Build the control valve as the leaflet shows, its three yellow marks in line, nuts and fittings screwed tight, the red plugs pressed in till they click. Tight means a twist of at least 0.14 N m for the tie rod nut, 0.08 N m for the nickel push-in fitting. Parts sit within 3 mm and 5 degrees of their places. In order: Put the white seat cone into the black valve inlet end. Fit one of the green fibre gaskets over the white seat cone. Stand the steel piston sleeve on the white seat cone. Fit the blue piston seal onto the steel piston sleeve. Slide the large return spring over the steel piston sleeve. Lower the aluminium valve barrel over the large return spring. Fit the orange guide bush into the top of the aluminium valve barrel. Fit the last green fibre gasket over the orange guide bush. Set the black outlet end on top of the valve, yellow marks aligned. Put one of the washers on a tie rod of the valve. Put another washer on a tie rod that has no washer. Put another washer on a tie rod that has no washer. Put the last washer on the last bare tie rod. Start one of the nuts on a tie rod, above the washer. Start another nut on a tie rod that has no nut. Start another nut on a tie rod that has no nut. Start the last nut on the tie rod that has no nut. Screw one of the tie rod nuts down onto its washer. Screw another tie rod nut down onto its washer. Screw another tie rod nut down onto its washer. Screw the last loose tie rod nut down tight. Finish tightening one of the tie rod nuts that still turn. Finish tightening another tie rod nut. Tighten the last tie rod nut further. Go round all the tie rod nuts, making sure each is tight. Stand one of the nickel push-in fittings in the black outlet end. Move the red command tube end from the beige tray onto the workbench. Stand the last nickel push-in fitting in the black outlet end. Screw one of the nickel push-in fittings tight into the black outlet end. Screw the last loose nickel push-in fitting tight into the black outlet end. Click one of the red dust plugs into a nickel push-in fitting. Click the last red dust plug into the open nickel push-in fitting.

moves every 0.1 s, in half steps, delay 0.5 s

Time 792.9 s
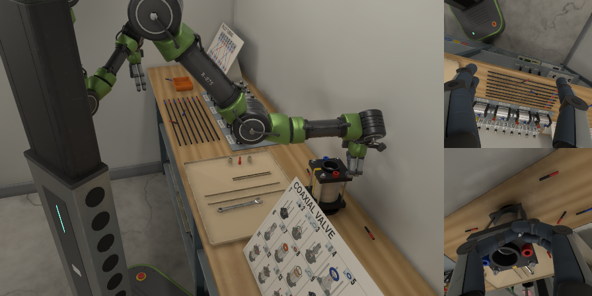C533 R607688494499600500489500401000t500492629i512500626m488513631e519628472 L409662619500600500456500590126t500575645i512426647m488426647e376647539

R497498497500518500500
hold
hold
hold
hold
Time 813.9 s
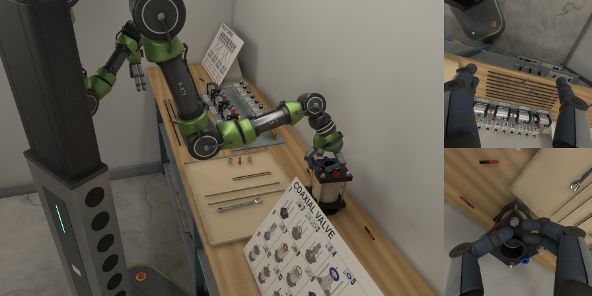C533 R583685492500600500410500544013t500484630i512514631m488515631e485644476 L409662619500600500456500590126t500575645i512426647m488426647e376647539

hold
hold
hold
hold
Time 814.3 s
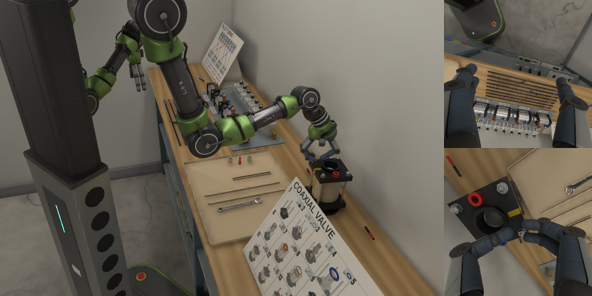C533 R581684506499600499401500514013t500484630i512514631m488515631e485644478 L409662619500600500456500590126t500575645i512426647m488426647e376647539

hold
hold
hold
R498498499
hold
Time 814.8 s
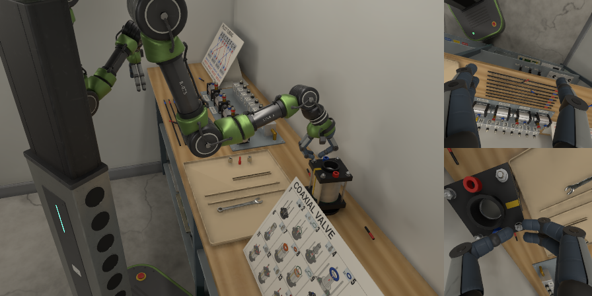C533 R581684510499600500400499506013t500484630i512514631m488515631e485644479 L409662619500600500456500590126t500575645i512426647m488426647e376647539

hold
R498504499
R498510499501502498500
R498520499
R496524499
R496524499
R496518499
R498510499
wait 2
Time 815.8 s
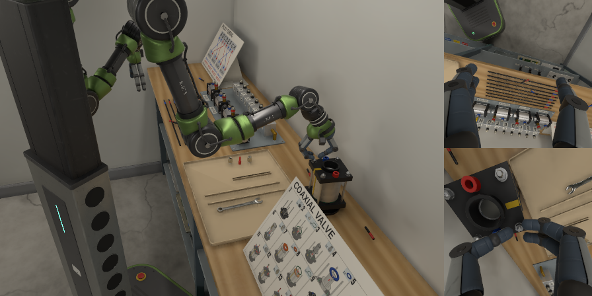C533 R581685510500600500400500506013t500484630i512514631m488515631e485644479 L409662619500600500456500590126t500575645i512426647m488426647e376647539

hold
Rt500504500i500496500m500496500
Rt500505500i500495500m500495500
Rt500505500i500495500m500495500
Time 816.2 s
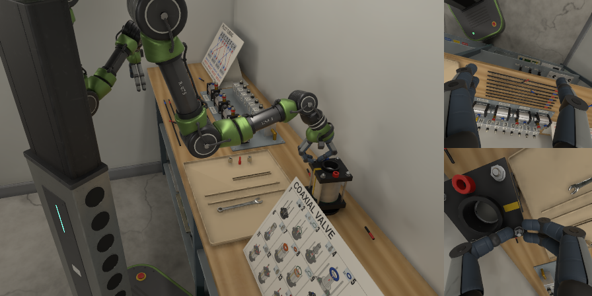C533 R581688510500600500400500507013t500484630i512514631m488515631e484644478 L409662619500600500456500590126t500575645i512426647m488426647e376647539

Rt500505500i500495500m500500499
Rt500505500i500495500
Rt500503500i500497500m500498499
Rt500505496i500497497m500493497
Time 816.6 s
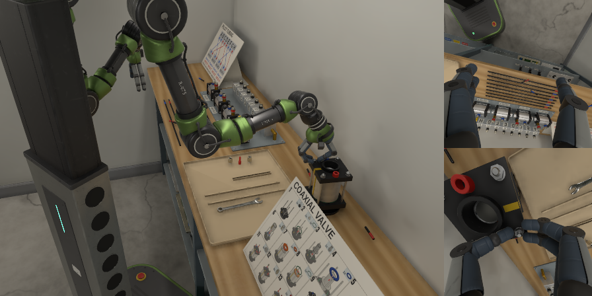C533 R581689510500600500400500507010t500486630i512513631m488513631e484644478 L409662619500600500456500590126t500575645i512426647m488426647e376647539

Rt500510492i500493495m500488495
R498500499500504500500t500515487i500490492m500484491
R498498499500516500500t500512490i500494496m500487493
R496498499500530500500t500509494i500498500m500488495
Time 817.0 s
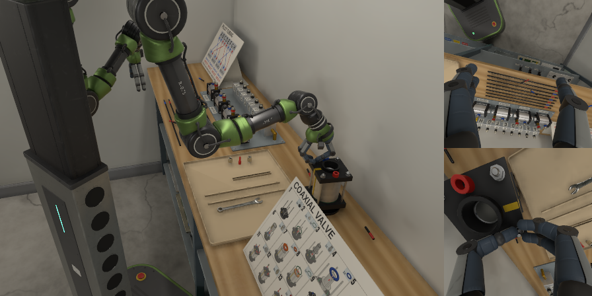C533 R581689510500600500400500507001t500492630i512507631m488513631e484644478 L409662619500600500456500590126t500575645i512426647m488426647e376647539

R496498499500540500500t500507496i500500501m500489496
R494498500499544497500
R496498501499534497500m500489495
Rt500509494i500498499m500488494
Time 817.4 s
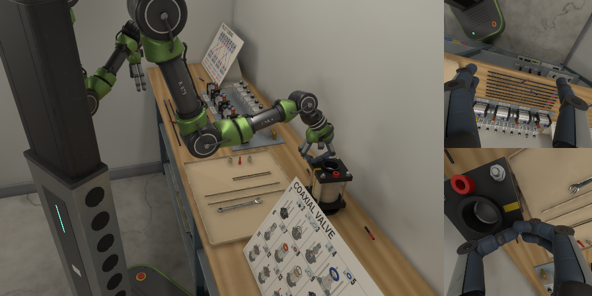C533 R581689510500600500400500507000t500493629i512501627m488513631e484644478 L409662619500600500456500590126t500575645i512426647m488426647e376647539

Rt500511492i500497498m500487493
R498500499t500513491i500496497m500485492
Rt500514489i500495496m500484490
Rt500516487i500494495m500482489
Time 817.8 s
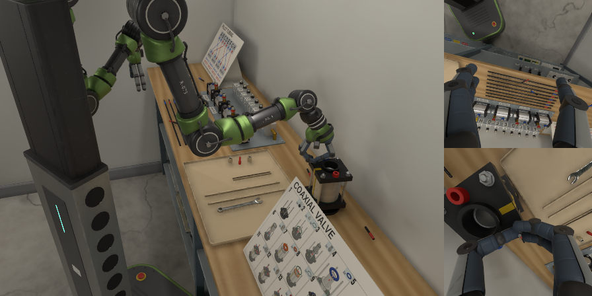C533 R581688510500600500404500527000t500492629i512502628m488513632e485644479 L409662619500600500456500590126t500575645i512426647m488426647e376647539

R498500499500502500500
R496500499500508500500t500517487i500493496m500481489
R496500499500516500500i500494496
hold
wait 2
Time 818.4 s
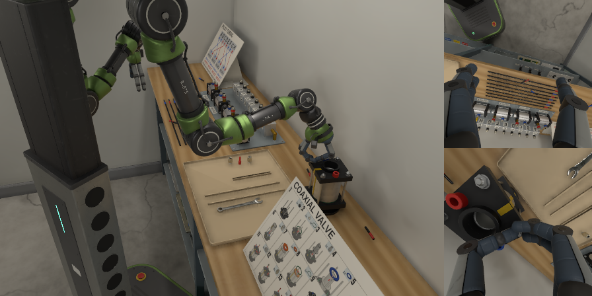C533 R581689510501600500405501532000t500492629i512500627m488513632e485643480 L409662619500600500456500590126t500575645i512426647m488426647e376647539

hold
R498500499500502500500
hold
Rt500513491i500496497m500485492
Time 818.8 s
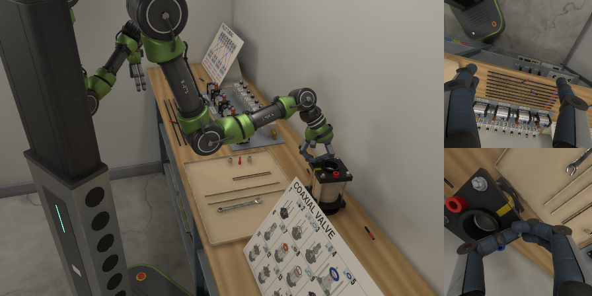C533 R581689510501600500407501537000t500492629i512500627m488514632e486643480 L409662619500600500456500590126t500575645i512426647m488426647e376647539

Rt500505497i500498499m500494498
Rt500499500i500501500m500501500
Rt500498500i500502500m500502500
Rt500496500i500504500m500504500
R498498499t500495500i500504500m500505500
Rt500494500i500511502m500503499
Rm500499499
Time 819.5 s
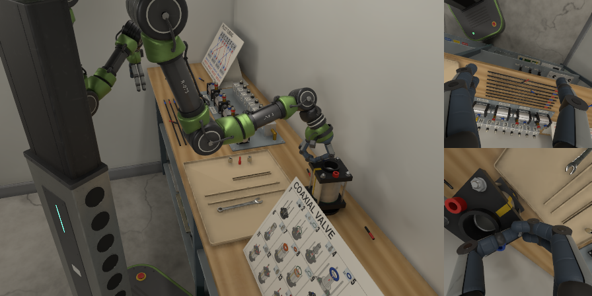C533 R580689510500600500408500539000t500492629i512500627m488513632e486643481 L409662619500600500456500590126t500575645i512426647m488426647e376647539

Ri500509502m500497499
hold
Ri500503501
R498492499
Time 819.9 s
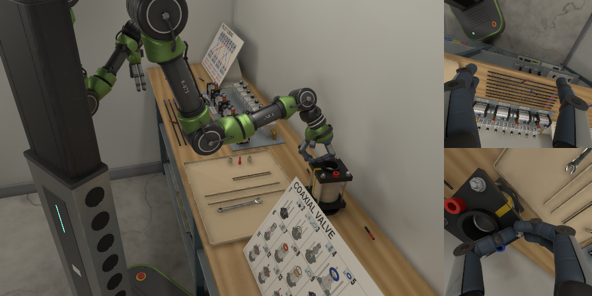C533 R580689510500600500408500539006t500488629i512504627m488517632e486643481 L409662619500600500456500590126t500575645i512426647m488426647e376647539

R498486499500502500500i500501501
R499474497500510500500
R501464496501522498500
R507462492501546496500
R512466489504570495500
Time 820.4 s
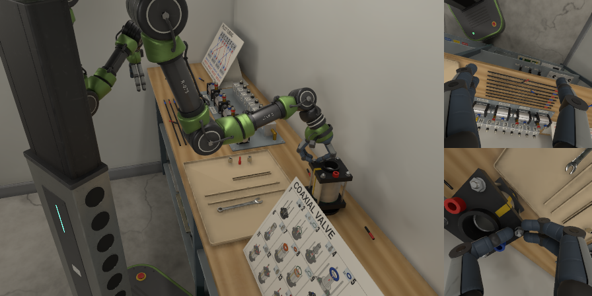C533 R580689510500600500408500539013t500484629i512514630m488515631e486643481 L409662619500600500456500590126t500575645i512426647m488426647e376647539

R517474487504590493500
R517480487508600490500
R520484486512606483500
R518486485519608477500
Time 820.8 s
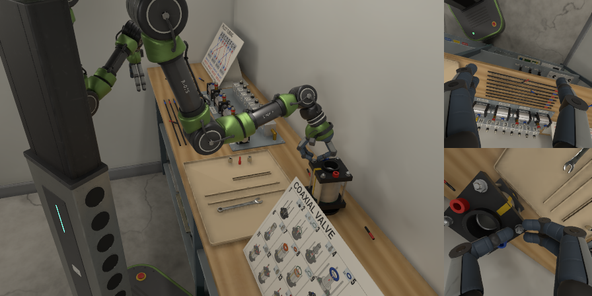C533 R580686510501600500410501543013t500484629i512515630m488515631e487643481 L409662619500600500456500590126t500575645i512426647m488426647e376647539

R517486482524608472500
R517486482527606469500
R514488484529592472500
R512490485529576472500
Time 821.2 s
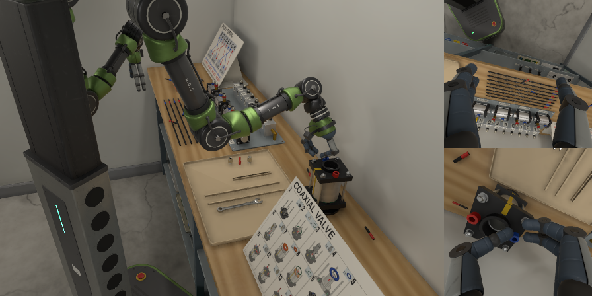C533 R583682508504600502434501575013t500484629i512515630m488515631e492641484 L409662619500600500456500590126t500575645i512426647m488426647e376647539

R508492488528562474500
R508494490530556474500
R508496488537564472500
R511496487548576470500
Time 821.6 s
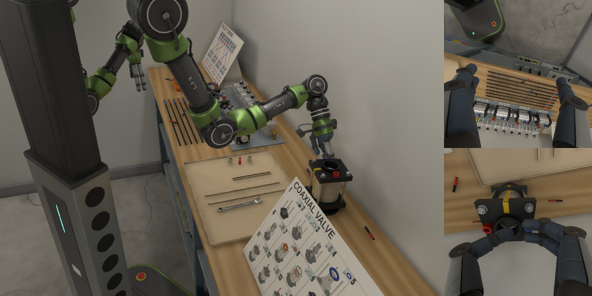C533 R586680507517598506479498598013t500484629i512515630m488515631e495640484 L409662619500600500456500590126t500575645i512426647m488426647e376647539

R514498484558586473500
R516498484563590482500
R518498483566592491500
R518498483566590499500
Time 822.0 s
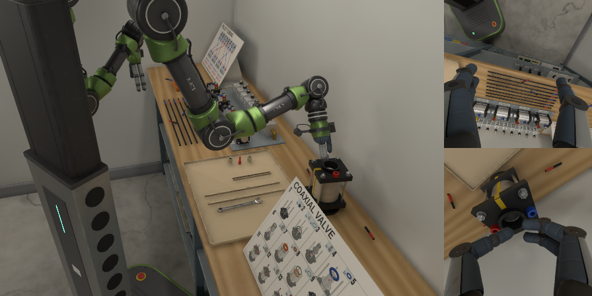C533 R589678505537592511522480596013t500484629i512515630m488515631e493641483 L409662619500600500456500590126t500575645i512426647m488426647e376647539

R518500483564590509500
R520498484564588518500
R520498484562588523500
R522498484560588527500
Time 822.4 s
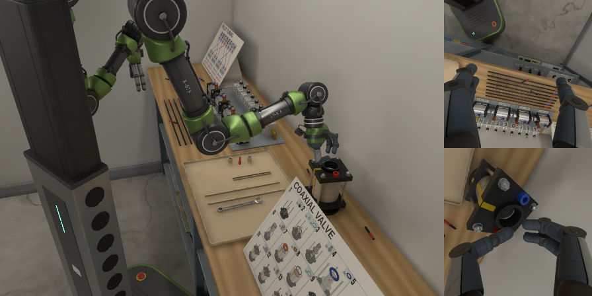C533 R591678503556582515552452570013t500484629i512515630m488515631e490642479 L409662619500600500456500590126t500575645i512426647m488426647e376647539

R522502484555590536500
R522504486548590546500
R519504488538580549500
R516504491525568549500
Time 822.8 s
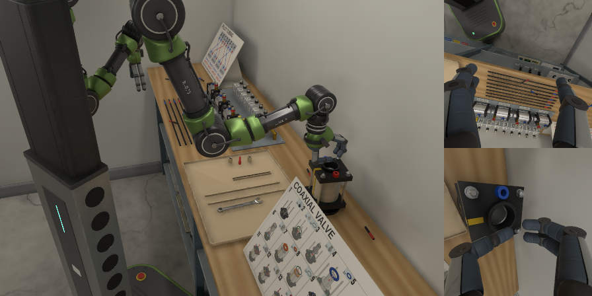C533 R595678501561578514576437518013t500484629i512515630m488515631e492642476 L409662619500600500456500590126t500575645i512426647m488426647e376647539

R513504492518558546500
R513502492513554542500
R511502493510552539500
R511502493509552537500
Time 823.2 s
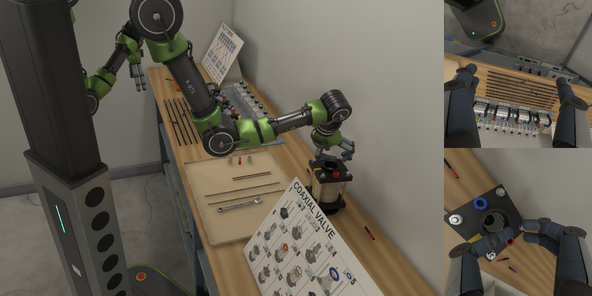C533 R598679498553584511581454463013t500484629i512515630m488515631e499639474 L409662619500600500456500590126t500575645i512426647m488426647e376647539

R511504493505554535500
R511504491503556535500
R514506490504570531500
R517508489503586528500
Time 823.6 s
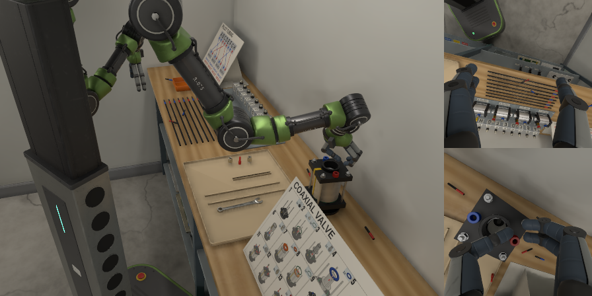C533 R601680497533594506570480432013t500484629i512515630m488515631e509634473 L410662619500600500456500590126t500575645i512426647m488426647e376647539

R519510488503598522500
R519510488503598516500
R514508490501584509500
R509506492501564504500
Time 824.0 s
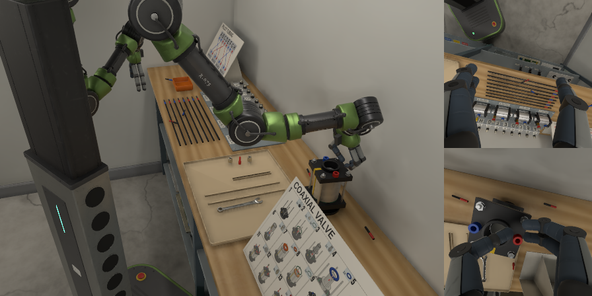C533 R603681496515599503550495414013t500484629i512515630m488515631e517629473 L409662619500600500456500590126t500575645i512426647m488426647e376647539

R504500495500540500500
R501500498
hold
hold
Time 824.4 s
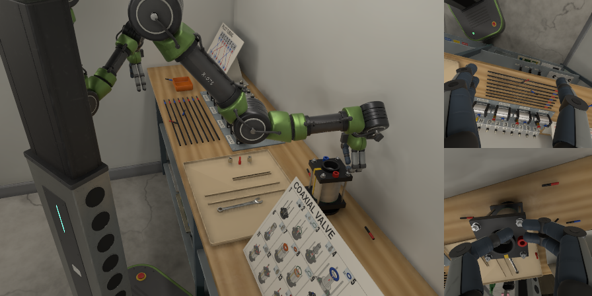C533 R606683494502600500506500400013t500484629i512515630m488515631e519627472 L410662619500600500456500590126t500575645i512426647m488426647e376647539

hold
hold
hold
hold
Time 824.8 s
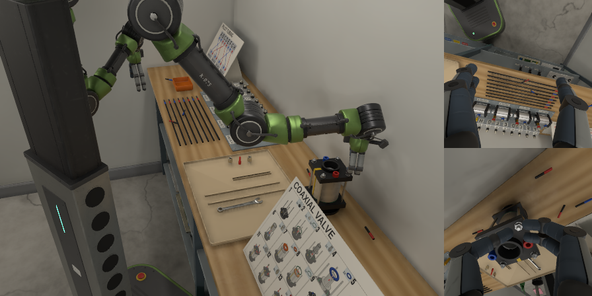C533 R607684493500600500478500403013t500484629i512515630m488515631e517629472 L409662619500600500456500590126t500575645i512426647m488426647e376647539

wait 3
R496502501
R496508501500502500500
R494518500
R496524501
R496522501
R496516501
hold
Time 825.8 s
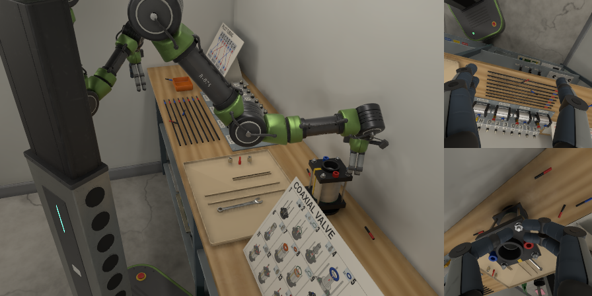C533 R607684493500600500477500403013t500484629i512515630m488515631e517629472 L409662619500600500456500590126t500575645i512426647m488426647e376647539

R498502499
hold
hold
hold
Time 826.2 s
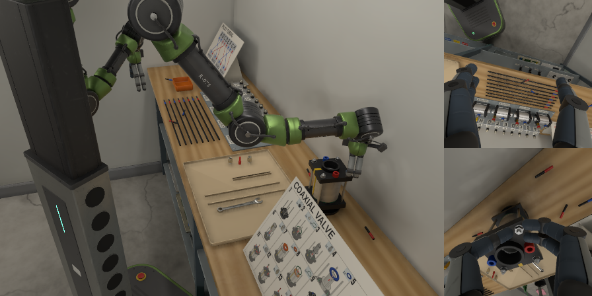C533 R607687493500600500476500403013t500484629i512515630m488515631e516630472 L409662619500600500456500590126t500575645i512426647m488426647e376647539

Rt500504500i500496500m500495500
Ri500495500
Rt500505500i500495500m500495500
Rt500505500i500495500m500499499
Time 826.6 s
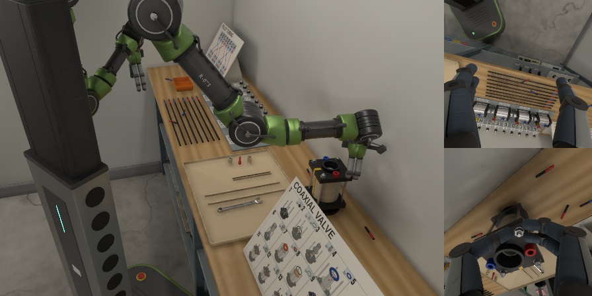C533 R607689493500600500476500403013t500484629i512515630m488515631e516630472 L409662619500600500456500590126t500575645i512426647m488426647e376647539

Rt500505500i500495500m500500499
Rt500505500i500495500
R496498501500502500500t500502498i500498499m500496498
R496498499500514500500t500508494i500495496m500490495
R496498499500528500500t500513488i500491492m500484491
R495496496500540500500
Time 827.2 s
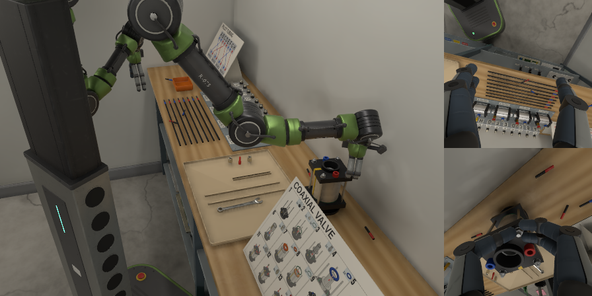C533 R607689493500600500476500403004t500490629i512509631m488512632e516630472 L409662619500600500456500590126t500575645i512426647m488426647e376647539

R495496496500544500500t500511492i500496498m500486493
R495496496500534500500t500507496i500500501m500489495
Rt500509494i500499500m500487494
R496498499t500511492i500497498m500486493
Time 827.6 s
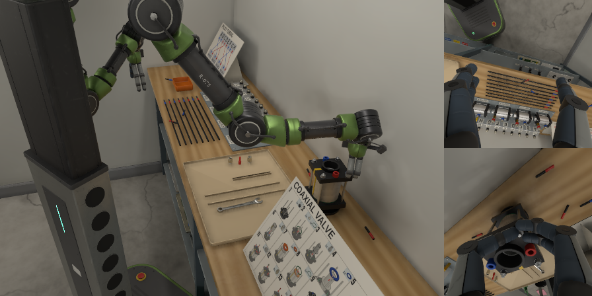C533 R607689493500600500474500403000t500492629i512505629m488513631e516630472 L410662619500600500456500590126t500575645i512426647m488426647e376647539

Rt500513491i500495497m500485492
Rt500514489i500494496m500484490
Rt500516488i500494496m500482490
R496498499501502498500
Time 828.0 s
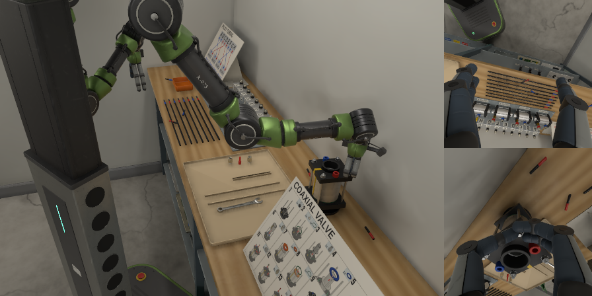C533 R607689493499600500455500411000t500492628i512501627m488513631e513632472 L409662619500600500456500590126t500575645i512426647m488426647e376647539

R496498499501510498500i500494496
R496498499501516498500m500481489
R496498499500514500500
R496498499
hold
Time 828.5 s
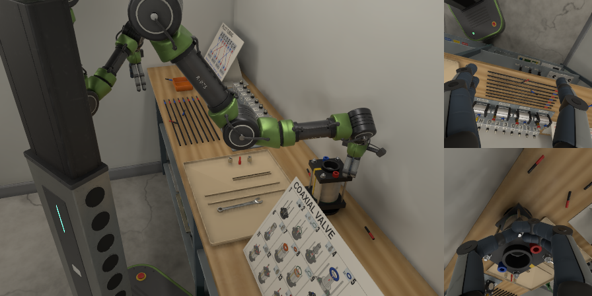C533 R607689493499600500452500412000t500492629i512500627m488513632e512632472 L409662619500600500456500590126t500575645i512426647m488426647e376647539

hold
hold
R496498499500512500500
R496498499500522500500
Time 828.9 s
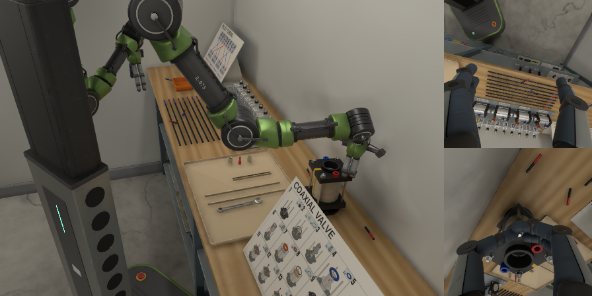C533 R607689493500600500447500415000t500492629i512500627m488513632e511633472 L409662619500600500456500590126t500575645i512426647m488426647e376647539

hold
R496498499501514498500
hold
R496498499
hold
